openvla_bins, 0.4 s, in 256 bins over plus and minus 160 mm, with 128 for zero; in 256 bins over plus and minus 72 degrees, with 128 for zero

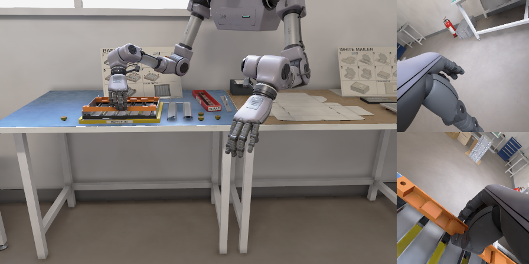R -317 -106 1392, 2 94 34, 14 34 -93, 18, tips 16 25 124, 21 59 126, 5 58 125, -12 57 122, -30 54 108. L 126 35 897, -1 94 34, 67 -25 70, 96, tips 15 12 123, 26 -105 124, 5 -106 125, -16 -106 122, -40 -102 103. Base. Camera 1225, 1 -94 -34

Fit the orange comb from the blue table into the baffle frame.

128 135 131 128 128 129 10 128 128 128 128 128 128 128 128 128 128 128 128 128 128 128 128 128 128 128 128 128 255 128 128 128 128 128 128 128 128 128 128 128 128 128 128 128 128 128 128
